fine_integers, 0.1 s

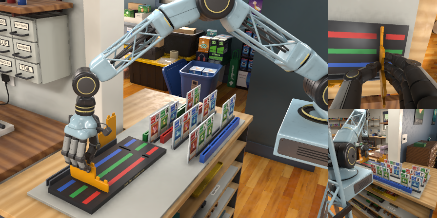R 735 480 109, 0 10 -100, 9 99 10, 2, tips 0 -14 175, 30 11 178, 0 11 178, -30 11 178. Base. Camera 92 1245 743, 39 -83 -40, -89 -45 5
73485,47955,10873,-1388,-31307,-1508,167,0,-1386,17518,3034,1075,17767,0,1111,17765,-3034,1139,17785,0,0,0

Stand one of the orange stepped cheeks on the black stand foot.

73540,47892,10833,-1387,-31308,-1520,0,0,-1390,17520,3034,1080,17769,0,1115,17768,-3034,1145,17790,-7,0,2
